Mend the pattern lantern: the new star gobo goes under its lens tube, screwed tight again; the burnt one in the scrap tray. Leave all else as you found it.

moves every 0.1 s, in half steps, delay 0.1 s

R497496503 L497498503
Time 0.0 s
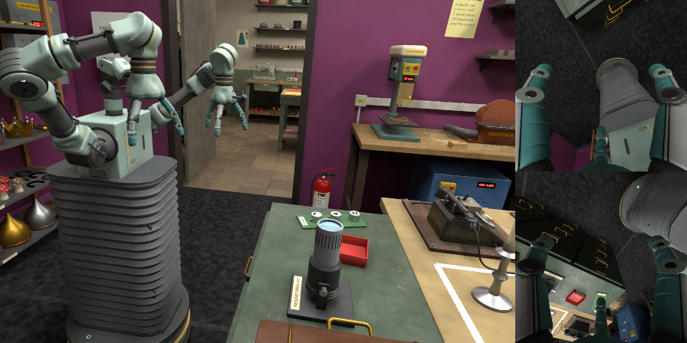C520 R433556461500600500514500599142t500418647i571541647m429541647e368521445 L473570544500600500486500401142t500582647i571459647m429459647e451530608

R497494503 L497494503
R497484503e506488500 L497486503e501490496
R499472504e506474500 L497472501e501476496
R499454502e506456500 L499456502e501460496
R499440504e506444502 L499442504e500446496
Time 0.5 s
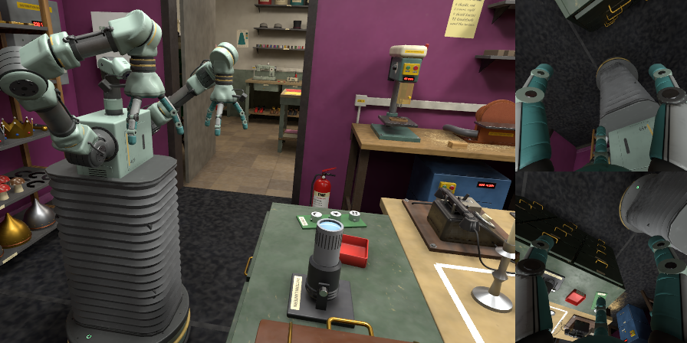C520 R433554461500600500514500599142t500418647i571541647m429541647e368518446 L473568544500600500486500401142t500582647i571459647m429459647e451527608

R497428503e505436508 L499428504e496438494
R497430503e504436506 L497430503e496438494
R497434503e505440504 L497434503e498442493
R497440501e506444500 L497440503e500446496
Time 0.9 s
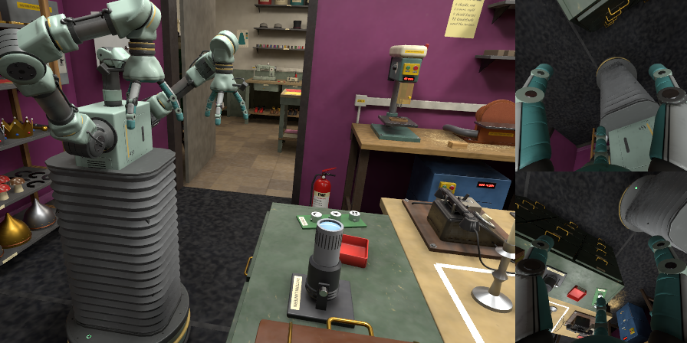C520 R433545461500600500514500599142t500418647i571541647m429541647e368511447 L473559544500600500486500401142t500582647i571459647m429459647e450520608

R499444502e505446498 L499444504e501448496
R499444502e505446498 L499444502e501448496
R499444504e504444500 L497444503e501446496
R497442503e504444500 L497442503e501446496
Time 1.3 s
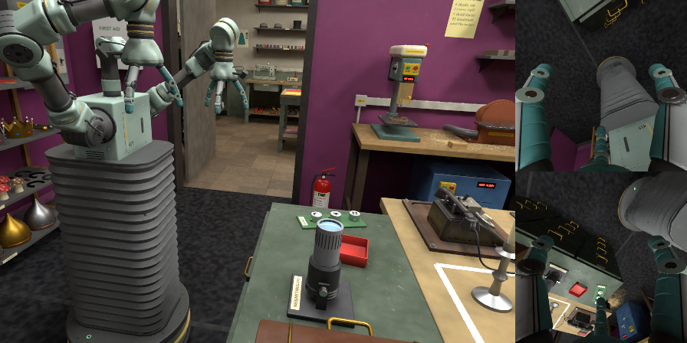C520 R433536460500600500514500599142t500418647i571541647m429541647e368502447 L473550544500600500486500401142t500582647i571459647m429459647e450511607

R497442503e504444500 L497442503e501446496
R497440503e506444500 L497440503e501446496
R497440503e506444500 L499442504e501446496
R499440504e506444500 L497442503e501446496
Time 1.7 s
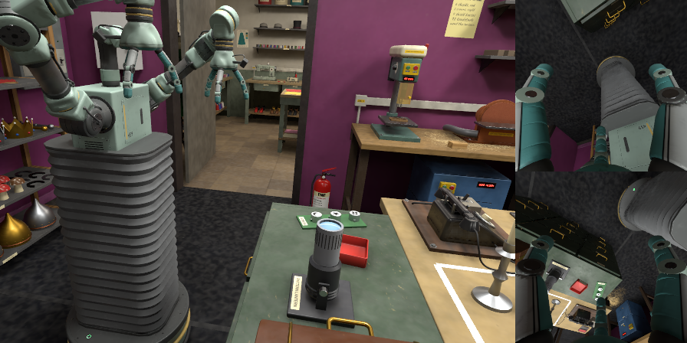C520 R433526461500600500514500599142t500418647i571541647m429541647e368491447 L473540544500600500486500401142t500582647i571459647m429459647e450500607

R499440504e506444500 L499442504e501446496
R499446504e505446498 L497446503e503448497
R497456503e505454491 L497456503e508454501
R497472503e505470491 L497472503e509470499
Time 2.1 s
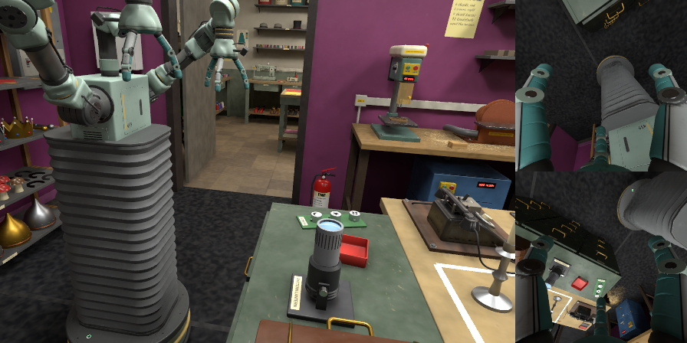C520 R433517461500600500514500599142t500418647i571541647m429541647e368482446 L473531544500600500486500401142t500582647i571459647m429459647e450491608

hold
hold
hold
hold
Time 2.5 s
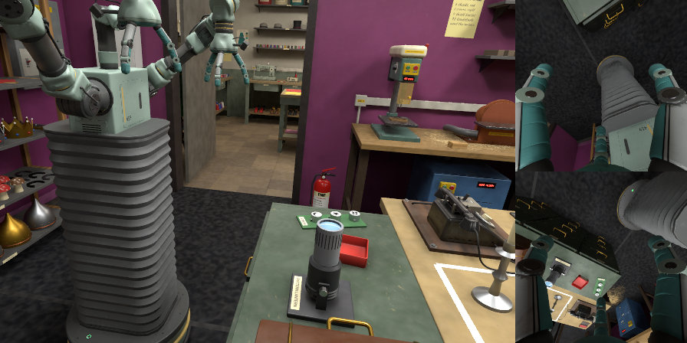C520 R433515460500600500514500599142t500418647i571541647m429541647e368480445 L473529544500600500486500401142t500582647i571459647m429459647e451489608

hold
hold
B502499498
B508495494
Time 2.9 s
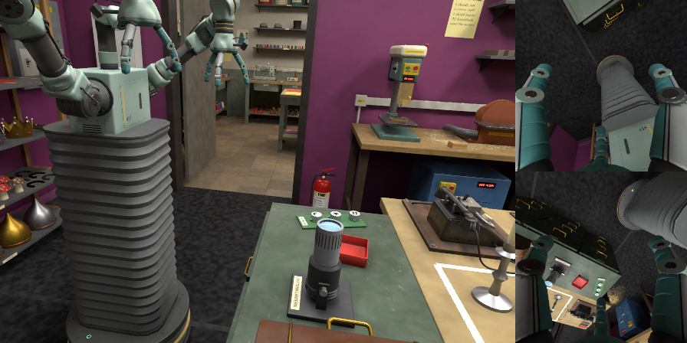C520 R433515461500600500514500599142t500418647i571541647m429541647e368480445 L473529544500600500486500401142t500582647i571459647m429459647e451489608

B516490488
B525485482
B532481476
B538477472
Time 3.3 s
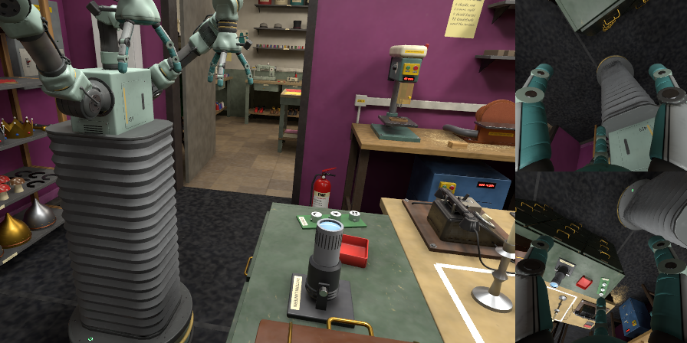C520 R435515452500600500519500598142t500418647i571541647m429541647e371480439 L479529533500600500482500402142t500582647i571459647m429459647e461489597

B543473468
B548470464
B552468460
B554466458
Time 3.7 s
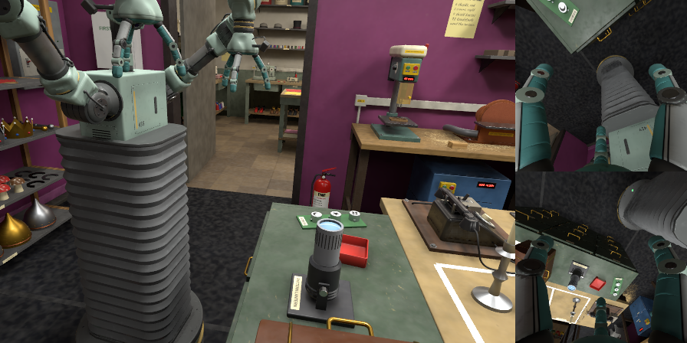C520 R441515430500600500528500596142t500418647i571541647m429541647e375480424 L493529506500600500472500404142t500582647i571459647m429459647e480489572

B555465458
B556465458
B555466459
B553467460
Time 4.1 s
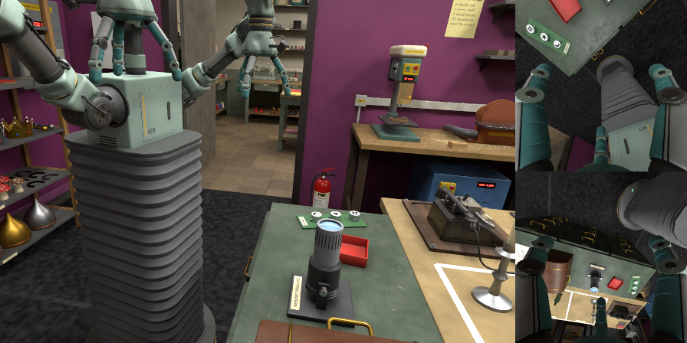C520 R445515403500600500539500592142t500418647i571541647m429541647e378480406 L505529473500600500461500408142t500582647i571459647m429459647e500489541

B549469462
B545471465
B540475469
B535479474
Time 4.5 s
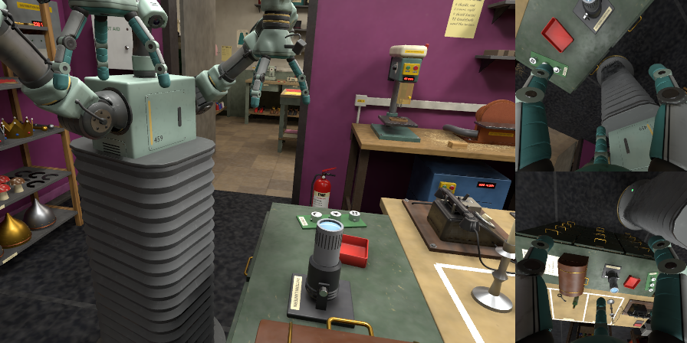C520 R445515381500600500548500587142t500418647i571541647m429541647e378480391 L512529444500600500452500412142t500582647i571459647m429459647e514489513

B528484479
B520488485
B512493491
hold
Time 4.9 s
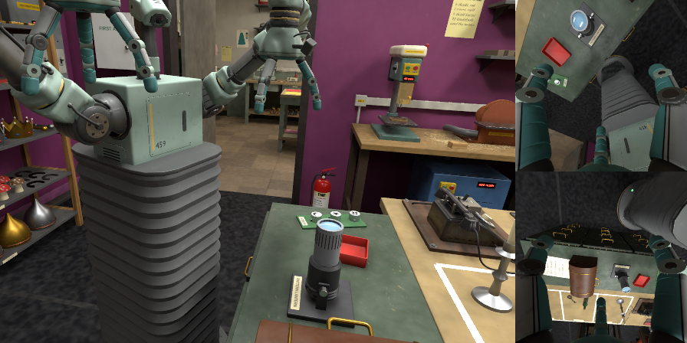C520 R445515371500600501552500585142t500418647i571541647m429541647e378480384 L515529431500600501448500415142t500582647i571459647m429459647e520489500

hold
hold
hold
hold
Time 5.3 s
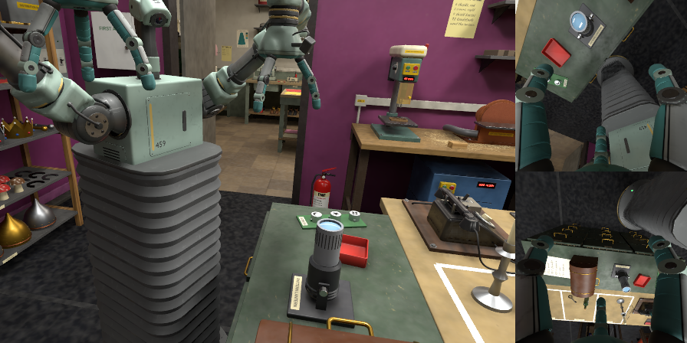C520 R443515372500600500552500585142t500418647i571541647m429541647e379480384 L514529432500600500448500415142t500582647i571459647m429459647e520489499

hold
hold
hold
hold
